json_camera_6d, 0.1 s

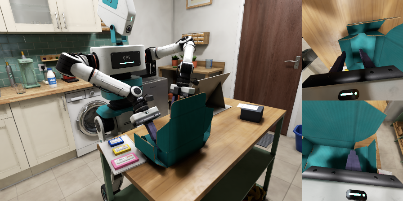R 38 196 743, 44 87 -21, -80 28 -53, 0. L 133 89 902, -17 97 15, 60 22 -77, 56. Base. Camera 504, -4 -95 -32
{"right": {"position": [0.038, 0.196, 0.743], "rotation": [0.405, -0.404, -0.820, -0.799, 0.280, -0.532], "gripper": 0.000}, "left": {"position": [0.133, 0.089, 0.902], "rotation": [0.782, 0.040, 0.622, 0.600, 0.221, -0.769], "gripper": 0.056}, "base": [0.000, 0.000, 0.000]}

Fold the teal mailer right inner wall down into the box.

{"right": {"position": [0.038, 0.212, 0.747], "rotation": [0.425, -0.372, -0.825, -0.797, 0.280, -0.536], "gripper": 0.000}, "left": {"position": [0.156, 0.094, 0.933], "rotation": [0.796, -0.051, 0.604, 0.597, 0.236, -0.767], "gripper": 0.056}, "base": [0.000, 0.000, 0.000]}
